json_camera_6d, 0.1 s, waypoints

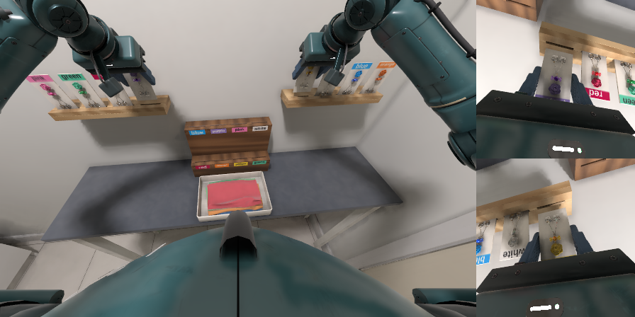R 195 -240 450, -7 2 100, -100 7 -7, 55. L -260 -205 415, -6 1 100, -99 9 -6, 55. Base. Head 0 48. Camera 545, 0 -67 -74
{"right": {"position": [0.195, -0.240, 0.450], "rotation": [0.072, 0.997, -0.016, -0.995, 0.071, -0.070], "gripper": 0.055}, "left": {"position": [-0.260, -0.205, 0.415], "rotation": [0.086, 0.996, -0.003, -0.994, 0.085, -0.063], "gripper": 0.055}, "base": [0.000, 0.000, 0.000], "head": [0.000, 0.836]}

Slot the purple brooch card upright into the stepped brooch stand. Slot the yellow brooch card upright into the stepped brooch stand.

{"right": {"position": [0.195, -0.240, 0.450], "rotation": [0.068, 0.998, -0.009, -0.995, 0.067, -0.077], "gripper": 0.052}, "left": {"position": [-0.258, -0.205, 0.415], "rotation": [0.086, 0.996, -0.003, -0.994, 0.086, -0.063], "gripper": 0.052}, "base": [0.000, 0.000, 0.000], "head": [-0.001, 0.833]}
